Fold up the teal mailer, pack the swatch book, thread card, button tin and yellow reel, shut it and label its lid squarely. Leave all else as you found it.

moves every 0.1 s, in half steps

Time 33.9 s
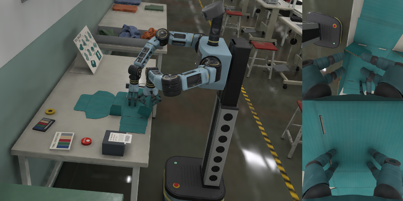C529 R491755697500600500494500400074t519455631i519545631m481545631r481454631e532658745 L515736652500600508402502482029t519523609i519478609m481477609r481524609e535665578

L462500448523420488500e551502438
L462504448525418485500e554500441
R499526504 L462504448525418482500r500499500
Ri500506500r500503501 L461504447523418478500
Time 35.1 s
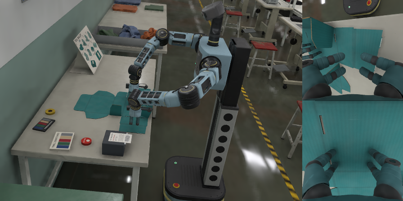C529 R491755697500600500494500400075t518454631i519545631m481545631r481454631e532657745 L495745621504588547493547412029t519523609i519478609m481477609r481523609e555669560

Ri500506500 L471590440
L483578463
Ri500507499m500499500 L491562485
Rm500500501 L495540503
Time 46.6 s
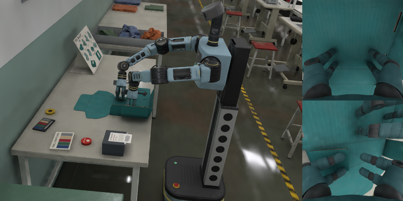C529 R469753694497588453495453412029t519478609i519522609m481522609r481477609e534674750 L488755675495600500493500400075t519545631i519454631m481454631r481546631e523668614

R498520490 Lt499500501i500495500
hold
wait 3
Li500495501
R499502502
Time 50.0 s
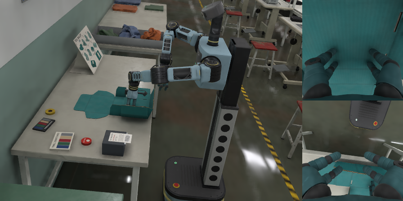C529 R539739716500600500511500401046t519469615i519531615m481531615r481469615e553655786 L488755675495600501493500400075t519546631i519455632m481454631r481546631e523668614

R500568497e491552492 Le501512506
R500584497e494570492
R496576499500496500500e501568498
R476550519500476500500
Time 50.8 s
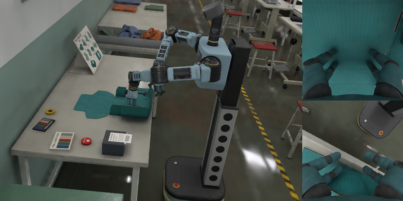C529 R529754724500600500556500417046t519469615i519531615m481531615r481469615e554664786 L488755675495600500493499400075t519546631i519454631m481454631r481546631e523668614

R445494507502384501500e481476485 Lt499500500
R455490489500388500500e475480477
R468488476500396500500e472482472
R481486469500412500500e476488475
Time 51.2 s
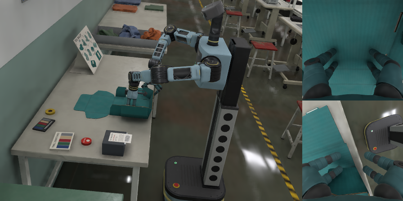C529 R522752722500600500595500469046t519469615i519531615m481531615r481469615e550661783 L488755675495600501493500400075t518546631i519455631m481454631r481546631e523668614

R492486468500430500500i500499500m500499500e478490477
R495488465500458500500t500503499i500496499m500496499r500504499
R496494461500480500500t500506498i500491497m500491497r500509497
R494500457t500508497i500488495m500488495r500513495 Lt500500501
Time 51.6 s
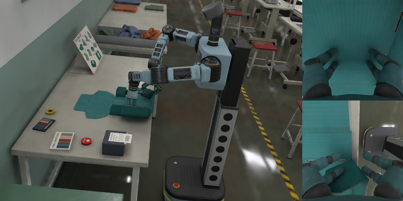C529 R521750716500600500600500493037t519473614i519526614m481527614r481473614e546659779 L488755675495600501493500400075t518546631i519455631m481454631r481546631e523668614

R494504454t500505497i500492496m500492496r500509496
R494504457t500504498i500494497m500493496r500507496 Li500491500
R496504458t500500499i500499500m500497499r500502499
R501504464
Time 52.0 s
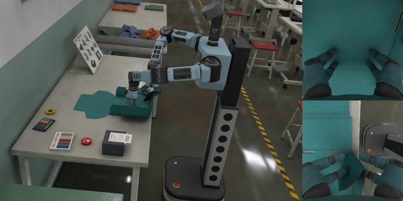C529 R520751709500600500600500493026t519477611i519519610m481521611r481480611e542661773 L488755675495600501493500400075t519546631i519455631m481454631r481546631e523668614

R504504470t500503498i500500499m500499498r500500498
R505504478 Lt500500502
R505502484t500500498i500497498m500497498r500502498
R503502490t500501499m500498499
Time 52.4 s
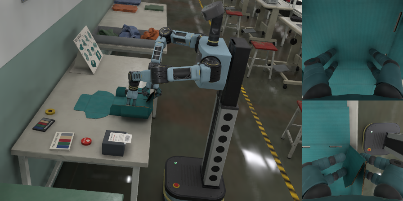C529 R521751705500600500600500493024t519479609i519519610m481519609r481480609e540662770 L488755675495600500493500400075t519545632i519454631m481454631r481546631e523668614

R502502494t500503498i500496497m500496498r500504498
R498502496t500506497i500493496m500494496r500507496
R494500498t500507496i500491494m500491494r500510494 Lt499501500
Ri500492495m500492495
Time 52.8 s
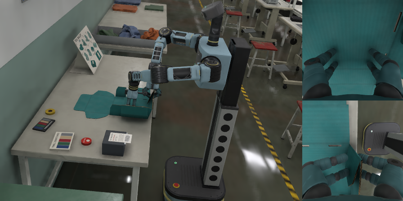C529 R521751704500600500600500493012t519485607i519513606m481513606r481487606e540662769 L488755675495600500493500400075t519546632i519454631m481454631r481546631e523668614

Rt500504498i500493496m500493496r500507496
Rt500504499i500494498m500495499r500506499
Rr500505499
Ri500497499m500497500r500504499
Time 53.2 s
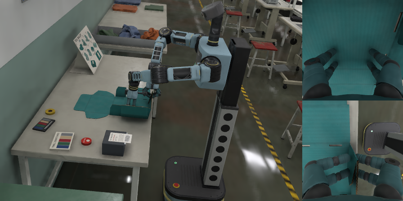C529 R521751704500600500600500493005t519489606i519510606m481510606r481488606e540662769 L488755675495600500493500400075t518546631i519454631m481454631r481546631e523668614

R500496500t500491503i500512503m500512504r500490503
R499470502t500489504i500517504m500516504r500486504
R498438506500502500500t500490503i500518503m500517503r500485503
R493420515497512500500i500507501m500507501r500489502 Lt500501501
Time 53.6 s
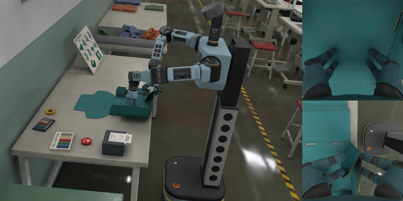C529 R521745705500600499600500492031t519478609i519525610m481525610r481475610e541659771 L488755675495600500493500400075t518546631i519454631m481454631r481546631e523668614

R490422525493526499500i500500499m500501500
R481448539485548496500m500497500r500500499e541478554
R475476549478566495500i500498500m500497499r500503499
R470494556475578493500
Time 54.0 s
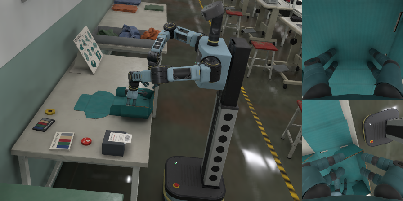C529 R518736711499599490593497463030t519477609i519524609m481523609r481475609e547655780 L488755675495600500493500400075t519546631i519454631m481454631r481546631e523668614

R472502557475582490500i500499500 Li500491501
R470504558475584487500
R470504558474582484500 Lt500501500
R469504557472582480500 Li500490500
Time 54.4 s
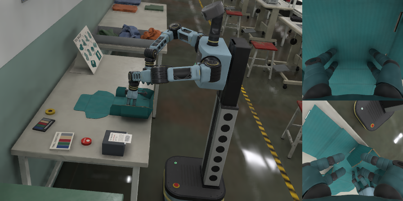C529 R514736720499597476568483428030t519477609i519523609m481523609r481477609e558658790 L488755675495600501493500400075t519546631i519455632m481454631r481546631e523668614

R469504557472580477500
R469504557473578473500e543510527
R470506558474576471500e536504522
R469518563476566473500e529508516
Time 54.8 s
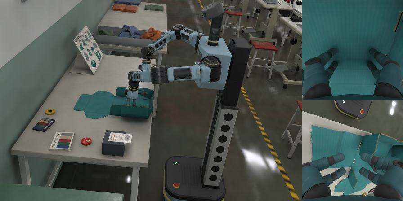C529 R509736730498592461523462410030t519477609i519523609m481523609r481477609e566660795 L488755675495600501493501400075t519546631i519455632m481454631r481546631e523668613

R470534571481554476500 Li500490499
R469558583487536484500
R471578590 Lt499502501
R478588575500508497500
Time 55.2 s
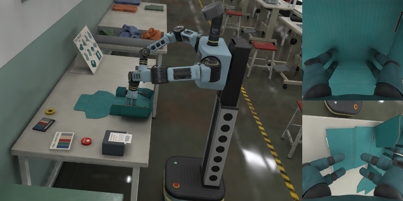C529 R503747745497588452495452412030t519477609i519523609m481523609r481477609e568664797 L488755675495600501493500400075t519546631i519455631m481454631r481546631e523668613

R485586553
R491570526 Lt499501501
R495550509
R497528487 Li500489500
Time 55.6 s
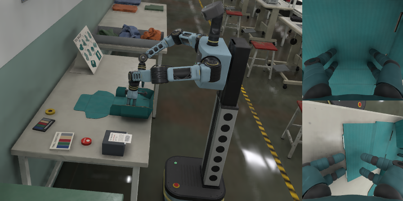C529 R502758750497588453494453412030t519477609i519523609m481523609r481477609e566669794 L488755675495600500493500400075t518546631i519455631m481454631r481546631e523668614

R497514475
R497504475
hold
R497496487496498499500 Li500488499
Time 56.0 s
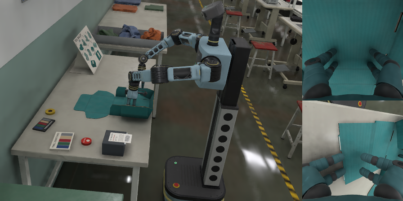C529 R502759748497589454494454412030t519477609i519523609m481523609r481477609e565670794 L488755675495600500493500400075t518546631i519455631m481454631r481546631e523668614

R499490489492498501500r500501501 Lt500500501
R497482487486500501500t500501499i500498499m500498499r500502499
R497472487484500500500t500504498i500495498m500495498r500506497
R497462482487500500500
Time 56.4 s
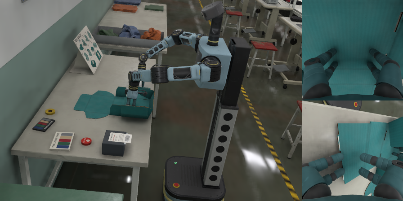C529 R502755748496585447494447415029t519475609i519520608m481520608r481475609e566670795 L488755675495600500493500400075t519547631i519455631m481454631r481546631e523668614

R496456476m500497499
R495450465 Li500487499
R495448455t500502500r500504499 Lt500499500
R494450441t500500501i500501500r500500501 Li500486499
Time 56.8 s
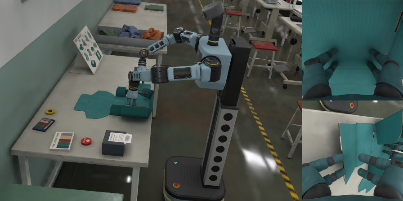C529 R501746744496584446494446416025t519477608i519518607m481518607r481477607e568667796 L488755675495600500493500400075t519546631i519455631m481454631r481546631e523668614

R494458441t500498501i500502500m500501500r500498501 Li500486500
R498484480t500497502i500504500m500504500r500497502
R500516531r500497502
R502552561
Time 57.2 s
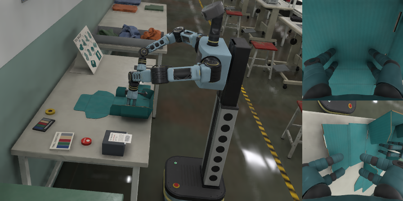C529 R501743741497584446494446416030t519475609i519521607m481521607r481476609e568666796 L488755674495600501493500400075t519544631i519453631m481454631r481546631e523668613

R502574561i500503502m500503502
R502574533i500503502m500503502 Lt499502501
R499562502i500503502m500503502 Li500489499
R498536477
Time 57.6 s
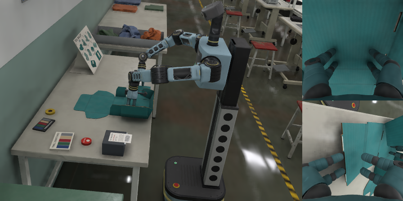C529 R502755748497583445494445417034t519475609i519525609m481524609r481475609e567671795 L488755675495600501493500400075t519545631i519454631m481454631r481546631e523668613

R495510465m500502501e482500490
R496474463e493482499
R496442463
R496418461
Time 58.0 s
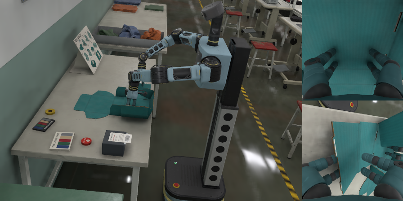C529 R501750742496584446494445416034t519475609i519525609m481525610r481475609e566669795 L488755675495600501493500400075t518545631i519454631m481454631r481546631e523668614

R494404451
R493400435497500500500 Lt500501501
R493400420496500499500
R492412403490498500500r500499500
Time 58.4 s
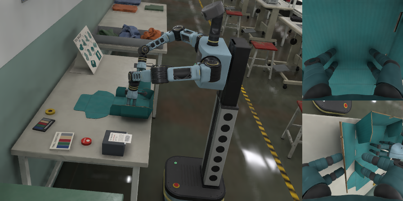C529 R500733730496583445494444417034t519475610i519525609m481526610r481475610e566663795 L488755675495600500493500400075t519546631i519454631m481454631r481546631e523668614

R490424392484498500500t500499501r500499501
R491444382479500501500
R490464376476500501500 Lt499502501
R491492379473500501500e454516465
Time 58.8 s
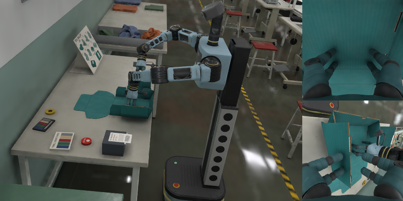C529 R499723709496576435495435424035t519474611i519525609m481526610r481474611e560661792 L488755675495600500493500400075t519546631i519454631m481454631r481546631e523668614

R491516387476500501500e453520462
R492540411489500501500t500501499r500501499
R493554435502500501500
R496548461506500499500
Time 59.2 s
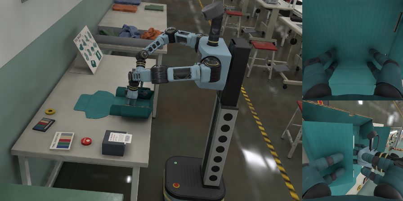C529 R498729694496572431496431428034t519475609i519525609m481526610r481475609e552664784 L488755675495600500493500400075t518546631i519454631m481454631r481546631e523668614

R497530482507502501500t500498502i500502502m500501502r500498502
R495490506519504505500m500501501
R494452526538506510500m500501501r500497503
R487420544557508516500t500497502
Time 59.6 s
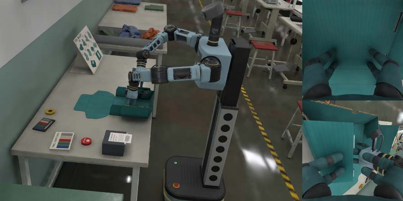C529 R498726696492581442496442419037t519473611i519527611m481526611r481473612e549659782 L488755675495600500493500400075t518546631i519454631m481454631r481546631e523668614

R477408554569510520500t500502499i500497498m500497498r500502498
R449426556567510519500 Lt500502500
R416456555560508515500t500500499
R386490551550506512500t500498501i500497499m500498499r500503499
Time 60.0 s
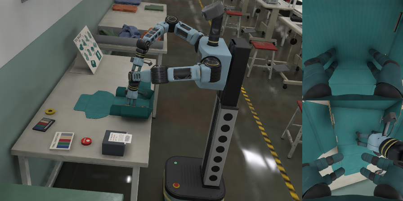C529 R488715706480595476496475403034t519474610i519524609m481524609r481475610e547642776 L488755675495600500493500400076t518545631i519454631m481454631r481546631e523668614

R370510549544506510500t500502499i500497499m500498499r500503499
R369530543538506508500i500499500m500499500
R382546538532504508500r500501500 Li500489499
R409574526523502506500t500501499i500498499m500497499r500503499
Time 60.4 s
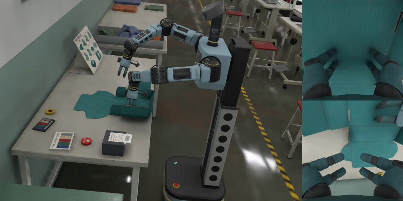C529 R466721714476597498494496400030t519477609i519523609m481523609r481477609e538645762 L488755675495600500493500400076t519545631i519454631m481454631r481546631e523668614

R435596517t500501500i500500501m500499500r500500501
R460600508i500501500m500500501r500499500
R473586504i500501500m500501500r500499500 Lt500503501
R486556501m500501500
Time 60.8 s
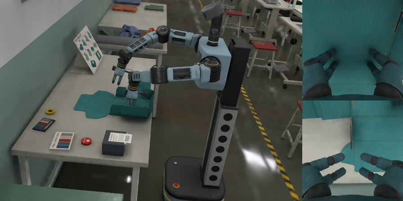C529 R459736715475597501494500400029t519477609i519523609m481522609r481477609e533655753 L488755675495600500493500400076t519545631i519454631m481454631r481546631e523668614

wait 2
R497502500
Li500490500
hold
R499506502t500501500i500499500m500499500r500501500 Lt499503501
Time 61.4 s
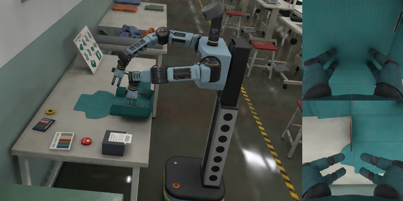C529 R459738715474597501494500400029t519477609i519523609m481523609r481478609e533657752 L488755675495600500493500400076t519545631i519454631m481454631r481546631e523668614

R499522502t500502499i500497499m500497499r500503499
R497540503t500505500i500495500m500495500r500505500
R497550500t500505500
R497550500t500501500i500499500m500499500r500501500
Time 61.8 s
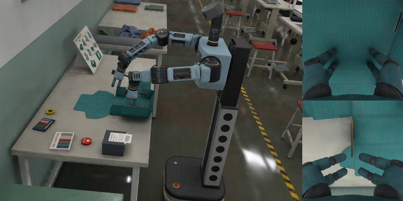C529 R459743716474597501494500400021t519482609i519519609m481519609r481481609e533661751 L488755675495600500493500400076t518546632i519454631m481454631r481546631e523668614

R498542499t500502498i500496498m500496498r500504498 Lt500503500
R500532500t500501500i500499500m500499500r500501500
Rt500503499i500496499m500496499r500504499
R497508500t500504498i500495497m500495497r500505497
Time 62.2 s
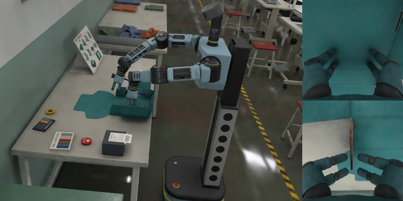C529 R459749716474597501494500400017t519483608i519517608m481517608r481484608e533664750 L488755675495600500493500400076t519546631i519454631m481454631r481546631e523668614

Rt500503501i500497501m500497501r500503501
Rt500501500i500499500m500499500r500501500
Rt500503501i500498502m500498502r500502502
Rt500504501i500496502m500496502r500504502
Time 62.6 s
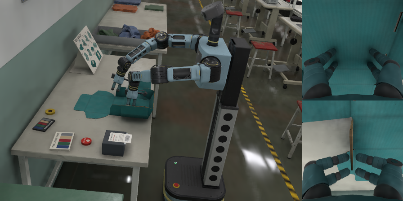C529 R459750716474597501494500400010t519487608i519513608m481513608r481487608e533664750 L488755675495600500493500400076t519546631i519454631m481454631r481546631e523668614

Rt500504501i500496501m500496501r500504501
Rt500504501i500496501m500496501r500504501
Rt500505500i500495500m500495500r500505500
Rt500505500i500495500m500495500r500505500
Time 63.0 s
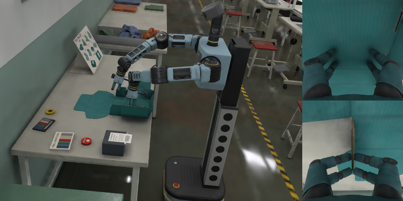C529 R459749716474597501494500400000t519492610i519509609m481508609r481492609e533664750 L488755675495600500493500400076t519546631i519454631m481454631r481546631e523668614

Rt500501499i500499499m500499499r500501499 Lt499503500
Rt500501498i500497497m500498498r500502498
Rt500503496i500494494m500495495r500505495 Li500489500
R500502500t500505496i500492494m500493495r500507495
R503498500
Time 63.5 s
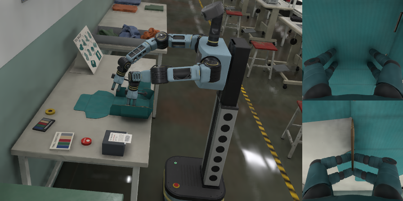C529 R459750716474597501494500400000t519493608i519507608m481506608r481494608e533664750 L488755675495600501493500400076t518546631i519454631m481454631r481546631e523668614

R506494499
R511488499500502503500
R517484498 Lt500503501
R527480499500500503500e507462523 Le502510504
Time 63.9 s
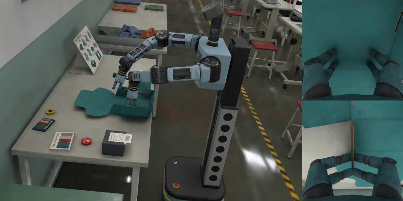C529 R461747716473596502493500400000t519493608i519507608m481506608r481494608e533662752 L488755675495600501493500400076t518546631i519454631m481454631r481546631e523668614

R534478497500500503500e508460528
R544478497501500506500e511462534
R549480496501500506500e514478543
R554486497501500506500
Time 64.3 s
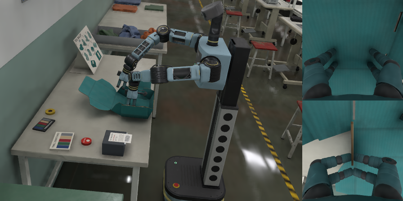C529 R468743715469595502493500400000t519493608i519507608m481506608r481494608e535655758 L488755675495600500493500400076t519546631i519454631m481454631r481546631e523668614

R555492496501500506500e519490544
R558500496499500507500e517496540
R556506494500500510500e517512540 L503526497t499506501i500486500m500497500r500503500
R553512495501500511500e520520542 L502504494i500486499
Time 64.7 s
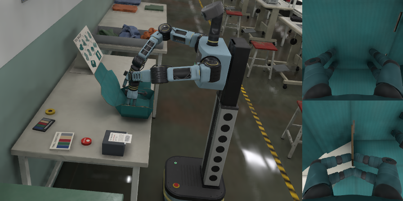C529 R477743715464593502493500400000t519493608i519507608m481506608r481494608e538654765 L488755675495600500493500400078t518546632i519452632m481453631r481547631e523668614

R548516495501500511500e518536538 L502476491t499507500i500485499
R539520496502500510500e518548532 L499436486t500507500
R531522497501500508500e517560527 L501400480502500501500t500498499i500503500m500504500r500495500
Re513546519 L512400463502500491500t501491500i500514502m500511500r500488500
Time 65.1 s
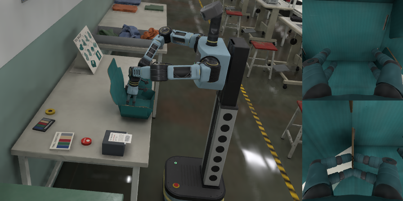C529 R482744714459591503493500400000t519493608i519507607m481505607r481495607e541661772 L488747673494600500493500400095t518552632i519441631m481452631r481548631e523662610

L520418444500500482500t501492499i500511501m500508493r500492492
L526448423498500470500t500490489i500511499m500514483r500485482
L532474410496500463500t500486483i500509493m500512482r500488482
L531490414498500465500t500486483i500510488m500511485r500490486
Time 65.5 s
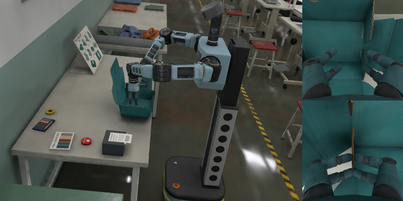C529 R483745714457590502493500400000t519493608i519507608m481505606r481495607e542663773 L493736659510599500493500400062t518534619i519457629m481469617r481530616e525657599

L527496429497500469500t500489488i500516482m500508490r500493491
L517498457498500480500t500491493i500514485m500508495r500492495
Lt500491496i500511488m500509497r500491497
Lt500491498i500509493m500508499r500495499
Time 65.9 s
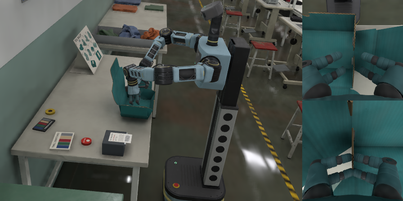C529 R483745714457590502493499400000t519493608i519507608m481505606r481495607e542663773 L496735652521598499493501400034t519522610i519473612m481479610r481521609e527658593

L501500498t500496499i500508496r500495499
Li500504499m500501499r500499499
Lt500497499i500503499m500505498r500494498
Rt500505498i500491495m500493496r500507496 L500506500t500498500i500505499m500501500r500498500
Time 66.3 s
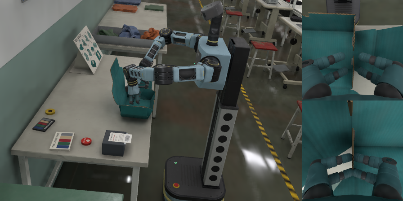C529 R483745714457590502493500400000t519493608i519507608m481505606r481495607e542663773 L496735652521598499493500400025t518519609i519478610m481482609r481518608e527658593

Rt500509494i500486490m500488491r500512491 L501528498500502500500t500498499i500504498m500504499r500497499
Rt500510492i500484487m500486488r500514488 L501556498500504500500t500496500i500505500m500503501r500497501
L503580497500504500500i500505501r500496501
L501588496500504500500t500496501i500504501r500497501
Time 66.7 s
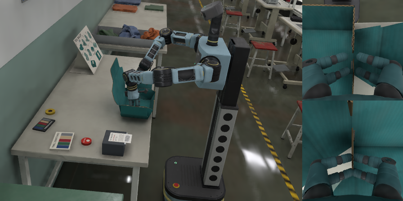C529 R483745714457590502493499400000t519494608i519506608m481505606r481495606e542663773 L496745652522598498491500400014t519514609i519484609m481486609r481514609e527662595

L501578498t500500501i500501500m500501500r500499500
Rt500510493 L501560498t500497498i500505497m500506497r500495497
L500536500t500495500i500505500m500505500r500495500
Lm500505500
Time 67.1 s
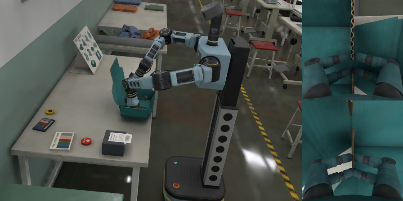C529 R483745714457590502493499400000t519494608i519506608m481505606r481495606e542663773 L496755651522598498491500400008t518511608i519488608m481490608r481510608e526668598

L500504500t500496501i500504501m500504501r500496501
Lt500495500i500505500m500504500r500500501
Li500505500m500499500r500501500
Lt500498498i500503497m500503497r500496497
Lt500495494i500510491m500510492r500488491
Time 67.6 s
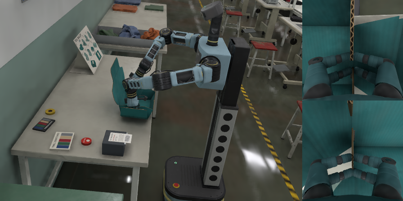C529 R483745714457590502493499400000t519494608i519506608m481505606r481495606e542663773 L496755651521598498491500400000t519507610i519491610m481492609r481509609e526668598

Lt500491490i500515485m500516486r500483485
L502500501t500490491i500516486m500516486r500484486
Rt500507495i500488491m500489491r500511491 Li500515487
R503512500t500503498i500496497m500496497r500504497 Lt500491493
